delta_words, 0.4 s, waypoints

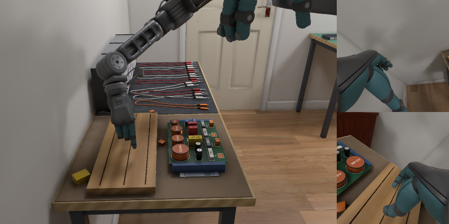R -110 441 695, 14 99 7, 18 5 -98, 33, tips 15 14 124, 16 80 125, 6 44 74, -10 40 66. L 118 55 339, 0 100 0, 90 0 43, 96, tips 15 12 123, 21 -106 124, 4 -106 125, -13 -107 122. Base. Camera 514, 0 45 89, 100 1 0

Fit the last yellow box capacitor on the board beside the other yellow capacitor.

R left 59 down 2 near 39 tipaway 1 cw 25 tipleft 10 close 1t500500500i500500500m500500500r500500499 L right 0 B500500500
